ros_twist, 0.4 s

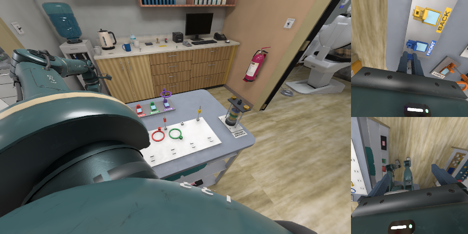R 351 -224 359, 0 0 -100, 0 -100 0, 110. L 164 792 116, -1 0 -100, -41 -91 1, 12. Base. Head 46 44. Camera 86 60 545, 50 52 -69, 72 -69 0

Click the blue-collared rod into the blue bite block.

right_twist: {linear: {x: 0.000, y: 0.000, z: 0.000}, angular: {x: 0.00, y: 0.00, z: 0.00}}
right_gripper: {position: 0.110}
left_twist: {linear: {x: 0.000, y: 0.001, z: -0.020}, angular: {x: 0.00, y: 0.00, z: 0.00}}
left_gripper: {position: 0.000}
cmd_vel: {linear: {x: 0.000, y: 0.000}, angular: {z: 0.000}}
head: {pan: 0.00, tilt: 0.00}
